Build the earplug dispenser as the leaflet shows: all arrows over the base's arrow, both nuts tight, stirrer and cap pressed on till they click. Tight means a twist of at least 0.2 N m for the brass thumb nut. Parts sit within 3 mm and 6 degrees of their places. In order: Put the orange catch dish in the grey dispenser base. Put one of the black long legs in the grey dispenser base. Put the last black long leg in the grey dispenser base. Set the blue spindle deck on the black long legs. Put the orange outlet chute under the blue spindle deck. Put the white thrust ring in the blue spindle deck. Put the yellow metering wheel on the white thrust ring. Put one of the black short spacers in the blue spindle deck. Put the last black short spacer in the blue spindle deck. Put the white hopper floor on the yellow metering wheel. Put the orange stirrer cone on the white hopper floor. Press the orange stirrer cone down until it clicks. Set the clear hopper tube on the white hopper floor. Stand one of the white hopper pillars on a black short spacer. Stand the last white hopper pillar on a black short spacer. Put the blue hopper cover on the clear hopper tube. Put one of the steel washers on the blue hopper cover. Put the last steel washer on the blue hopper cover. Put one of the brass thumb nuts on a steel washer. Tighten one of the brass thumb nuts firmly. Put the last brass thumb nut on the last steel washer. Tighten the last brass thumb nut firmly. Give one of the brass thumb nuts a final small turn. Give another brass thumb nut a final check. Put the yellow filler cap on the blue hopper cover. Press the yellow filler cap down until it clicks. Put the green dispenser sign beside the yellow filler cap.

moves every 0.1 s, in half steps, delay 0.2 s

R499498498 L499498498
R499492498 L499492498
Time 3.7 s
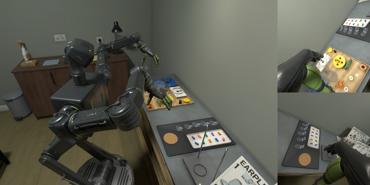C534 R524640423500600499598500481096t515488623i521606624m504606625r487607622l472604602e487595351 L518627531500600500402500519096t515512623i521394624m504394625r487393622l472396602e428608556

R499478498e501482502 L499478498e500482500
R499462498e501464502 L499462498e500464500
R499452498e499452504 L500450498e500454500
R499450498e499454504 L499448498e502458500
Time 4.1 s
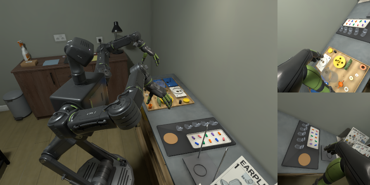C534 R524636423500600499598500481096t515488623i521606624m504606625r487607622l472604602e487591351 L518623531500600499402500519096t515512623i521394624m504394625r487393622l472396602e428604556

R499452498e501456504 L499450498e502460500
R498464500e503460503 L499462498e496458499
R498482500e503476503 L498482500e494470499
L498494500
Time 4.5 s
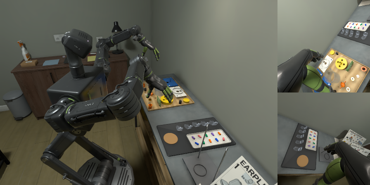C534 R524626423500600499598500480096t515488623i521606624m504606625r487607622l472604602e487581351 L518613531500600500402500519096t515512623i521394624m504394625r487393622l472396602e429595556

R499500498
hold
hold
hold
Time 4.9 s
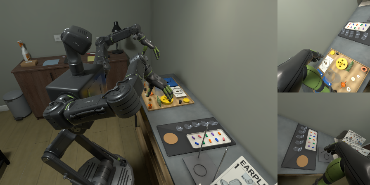C534 R524626423500600499598500481096t515488623i521606624m504606625r487607622l472604602e487580351 L518613531500600500402500519096t515512623i521394624m504394625r487393622l472396602e428593556

B500502504
B501507513
B502514525
B502521535
B502526545
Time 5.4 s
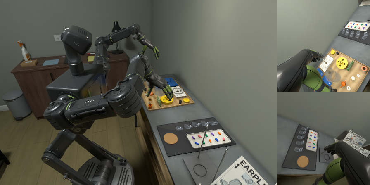C534 R525626426500600500599500483096t515488623i521606624m504606625r487607622l472604602e491580356 L515612534500600500401500517096t515512623i521394624m504394625r487393622l472396602e424593559

B502531554
B503535562
B503539568
B502542573
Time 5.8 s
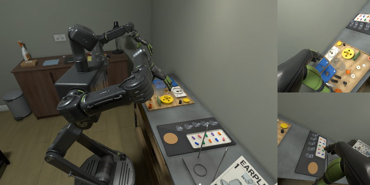C534 R527626454500600499600500497096t515488623i521606624m504606625r487607622l472604602e504580382 L502613560500600500400500502096t515512623i521394624m504394625r487393622l472396602e407593571

B502544577
B503545579
B503545579
B502545579
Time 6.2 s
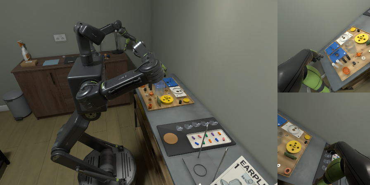C534 R521626501500600499597500523096t515488623i521606624m504606625r487607622l472604602e516580421 L470613598500600499403500477096t515512623i521394624m504394625r487393622l472396602e378593583

B502543576
B502541572
B503537565
B503533558
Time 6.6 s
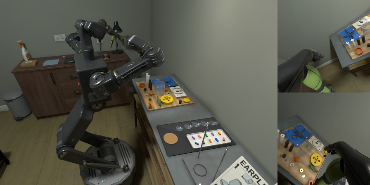C534 R505626541500600499590500544096t515488623i521606624m504606625r487607622l472604602e519580461 L434613623500600499411500455096t515512623i521394624m504394625r487393622l472396602e348593588

B502528549
B502523540
B502516530
B501511520
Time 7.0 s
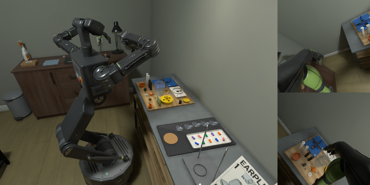C534 R491626564500600499583500556096t515488623i521606624m504606625r487607622l472604602e516580488 L409613635500600499418500443096t515512623i521394624m504394625r487393622l472396602e327593588

hold
hold
hold
hold
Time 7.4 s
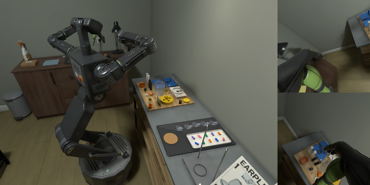C534 R486626571500600499580500560096t515488623i521606624m504606625r487607622l472604602e515580494 L400613638500600500420500439096t515512623i521394624m504394625r487393622l472396602e322593587

hold
hold
L499498498
hold
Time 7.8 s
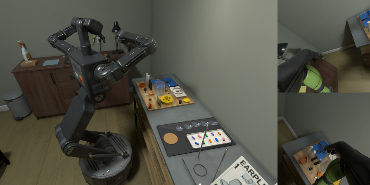C534 R486626570500600499580500560096t515488623i521606624m504606625r487607622l472604602e515580495 L401613638500600500420500440096t515512623i521394624m504394625r487393622l472396602e322593587

hold
E495500
E477498
E448496
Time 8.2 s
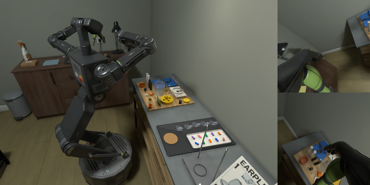C534 R486626570500600499580500560096t515488623i521606624m504606625r487607622l472604602e515580495 L401612637500600500420500439096t515512623i521394624m504394625r487393622l472396602e322593587

E415493
E385491
E363490
R500498497 E348489
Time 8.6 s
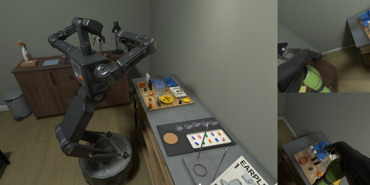C534 R486626570500600499580500560096t515488623i521606624m504606625r487607622l472604602e515580495 L401613638500600500420500439096t515512623i521394624m504394625r487393622l472396602e322593587

E344488
E351489
E368490
E393492
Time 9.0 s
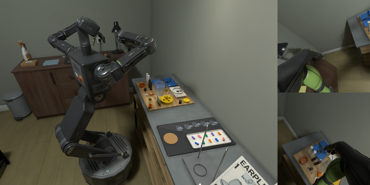C534 R486626570500600499580500560096t515488623i521606624m504606625r487607622l472604602e515580495 L401612637500600500420500439096t515512623i521394624m504394625r487393622l472396602e322593587

E426494
hold
hold
hold
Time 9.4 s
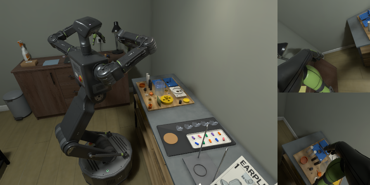C534 R486626570500600499580500560096t515488623i521606624m504606625r487607622l472604602e515580495 L401613637500600500420500439096t515512623i521394624m504394625r487393622l472396602e322593587

hold
hold
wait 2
R491506496498502509500t500509501i500491501m500491500r500491500l500493504
R480516495497504520500t500512501i500488501m500488500r500488500l500491505
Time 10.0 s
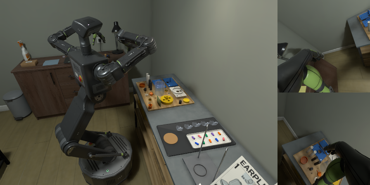C534 R486626570500600499580500560096t515488623i521606624m504606625r487607622l472604602e515580495 L401613637500600500420500439096t515512623i521394624m504394625r487393622l472396602e322593587

R469526494498508528500t500512501i500487501m500488500r500488500l501491504
R462532492496510537500t500505500i500496500m500495500r500495500l501496502
R452534491494514545500t500504500i500496500m500495500r500495500l500498501
R443532492492520552500t500511501i500495500m500497500l500498501
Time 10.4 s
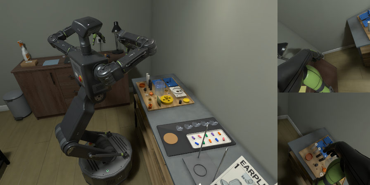C534 R479631570481598497581518556078t515500624i521592626m504594625r488594622l473595607e516586496 L401613637500600500420500439096t515512623i521394624m504394625r487393622l472396602e322593587

R437528491490524557500t500502500i500498500m500497500l500498501
R435520492488528560500t500514500i500494500m500496500l500498501
R438510495488532560500t500496500i500502500m500499500
R441502498486534558500t500496500
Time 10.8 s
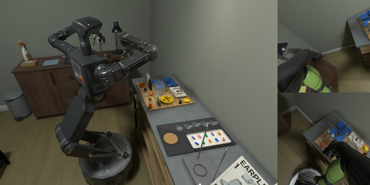C534 R466637568447585498576549542069t515506625i521589626m504591625r488591622l472593608e519597498 L401613637500600500420500439096t515512623i521394624m504394625r487393622l472396602e322593587

R447496503486536558500
R450488506483536557500m500501500
R460482512483538555500
R465478514480540554500
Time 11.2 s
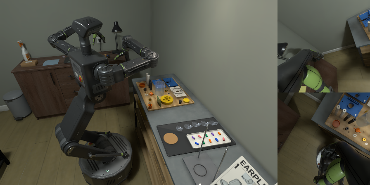C534 R452636570417554509555582517071t515504625i521590626m504590625r488591622l472592608e520609498 L401613637500600500420500439096t515512623i521394624m504394625r487393622l472396602e322593587

R472474519480540552500
R477472521479540550500
R484470525477540550500
R491470528475540551500
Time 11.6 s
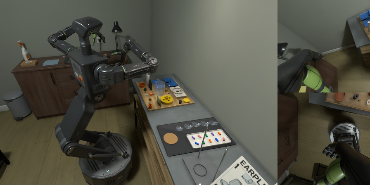C534 R444630575407522530520598492072t515503625i521591626m504590625r488591622l472592608e520617498 L401613637500600500420500439096t515512623i521394624m504394625r487393622l472396602e322593587

R499470532475542549500
R503470532474540547500
R510472533474540547500
R516474535472540548500
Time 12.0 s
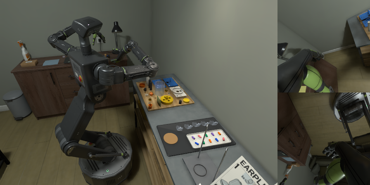C534 R444622584420495559474592472072t515503625i521591626m504590625r488591622l472592608e520624497 L401613637500600500420500439096t515512623i521394624m504394625r487393622l472396602e322593587

R523478535470540548500
R529480535470540548500
R533484536470540548500
R540488536472540546500
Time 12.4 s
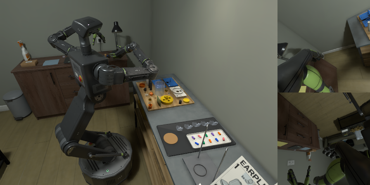C534 R449617593445486583434568468072t515503625i521591626m504590625r488591622l472592608e520628496 L401613637500600500420500439096t515512623i521394624m504394625r487393622l472396602e322593587

R555496540474546541500
R572502546481550535500
R586508546488554529500e518456482
R591512542490552522500
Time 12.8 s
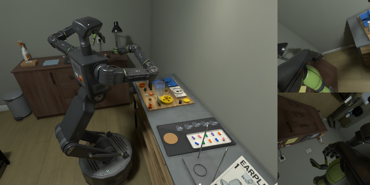C534 R462616603480491598409539485072t515503625i521591626m504590625r488591622l472592608e522626493 L401613637500600500420500439096t515512623i521394624m504394625r487393622l472396602e322593587

R582510530492546517500
R564508519495536512500
R556508513495532512500
R564510511494534514500e468344511
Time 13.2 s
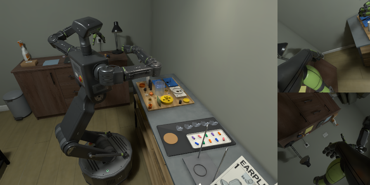C534 R481619611515497599405526515072t515503625i521591626m504590625r488591622l472592608e525609490 L401613637500600500420500439096t515512623i521394624m504394625r487393622l472396602e323594587

R583510507492542515500e453368518
R595518504490550517500e452404520
R603520497491554519500e459434518
R597526488489554526500e473464514
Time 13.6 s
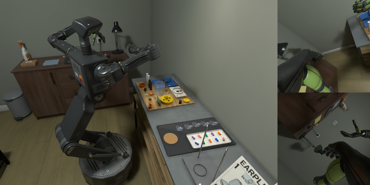C534 R496622613539504592409518537072t515503625i521591626m504590625r488591622l472592608e517582492 L401613638500600500420500439096t515512623i521394624m504394625r487393622l472396602e322593587

R567536480485546540500e491490505
R537546477480536554500e504506499
R517550474480532560500e508510498
R511550472482532559500e506510498
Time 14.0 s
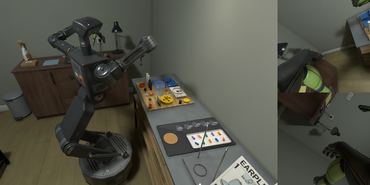C534 R515632609566531569428500569072t515503625i521591626m504590625r488591622l472592608e515579493 L401613637500600500420500439096t515512623i521394624m504394625r487393622l472396602e323593587

R504548470481532558500e504508499
R501548466479532558500e504506499
R496548464479532558500e505506496
R489548462479532558500e507512496
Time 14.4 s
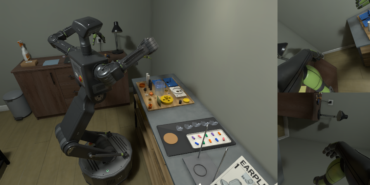C534 R517642603561562549447486584072t515503625i521591626m504590625r488591622l472592608e516581492 L401613638500600500420500439096t515512623i521394624m504394625r487393622l472396602e323593587

R482544459477532557500e511518495
R476538459476532555500e513522494
R472532460475530551500e509516495
R470526463477526544500e506512498
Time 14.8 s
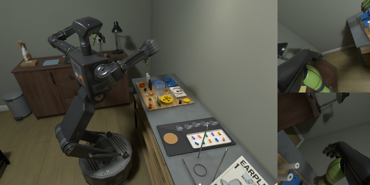C534 R512655593533592522480485597072t515503625i521591626m504590625r488591622l472592608e519585490 L401612637500600500420500439096t515512623i521394624m504394625r487393622l472396602e323593587

R474520468482522537500e504508499
R480514473484518530500
R485510477488512522500
R489506484492508517500
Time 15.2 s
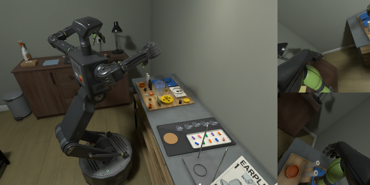C534 R506660586510599505498495600072t515503625i521591626m504590625r488591622l472592608e520587490 L401613638500600500420500439096t515512623i521394624m504394625r487393622l472396602e322593587

hold
R497498497
hold
R499498496
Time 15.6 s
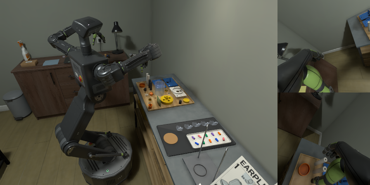C534 R504661584500600500504500600072t515503625i521591626m504590625r488591622l472592608e521588489 L401612637500600500420500439096t515512623i521394624m504394625r487393622l472396602e322593587

hold
Rt500498500i500503500m500502500r500497500
Rt500493500i501508500m501506500r500481495l502489503
Rt500488499i502510500m502511500r501456476l504464497
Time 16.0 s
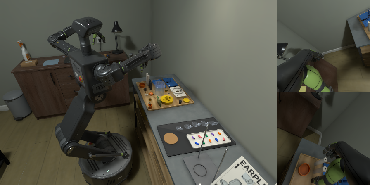C534 R504661584501600500503500600073t515503625i521591626m504591625r488590622l472592608e521588489 L401613638500600500420500439096t515512623i521394624m504394625r487393622l472396602e322593587

Rt500487498i502511499m502513500r502454452l508446473
Ri502508499m501510500r503471451l505459453
Rr503491468l503483456
Rr500499489l500500478
